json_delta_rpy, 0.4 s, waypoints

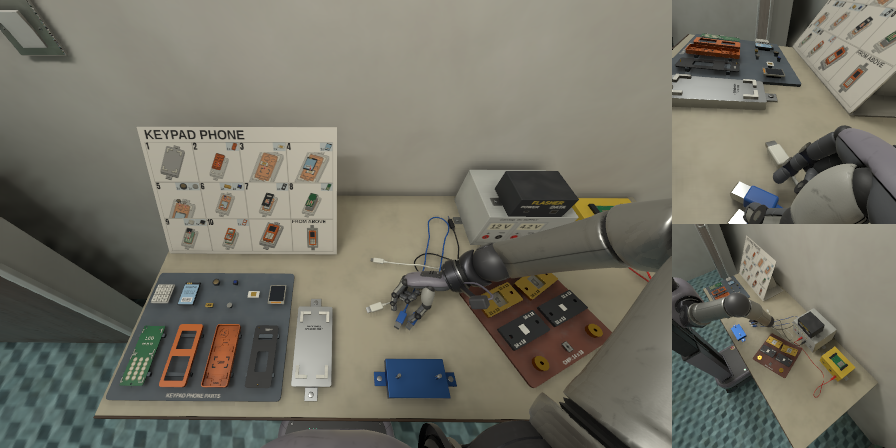R 327 -144 22, -51 34 -79, 55 84 1, 15, tips 17 20 104, 13 59 105, 5 37 62, -8 34 55. Base. Camera 125 -2 588, 61 0 -79, 0 -100 0

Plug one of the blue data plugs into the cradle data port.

{"arm": {"position": {"x": -2.6, "y": 1.6, "z": -10.3}, "rotation": {"roll": -0.2, "pitch": 0.3, "yaw": 0.0}, "grip": 0.20, "thumb": {"thumb_x": -12.5, "thumb_y": -1.1, "thumb_z": -0.4}, "index": {"index_x": -0.1, "index_y": 0.2, "index_z": -0.3}, "middle": {"middle_x": 0.0, "middle_y": 0.2, "middle_z": -0.3}, "ring": {"ring_x": 0.0, "ring_y": 0.2, "ring_z": -0.5}}}
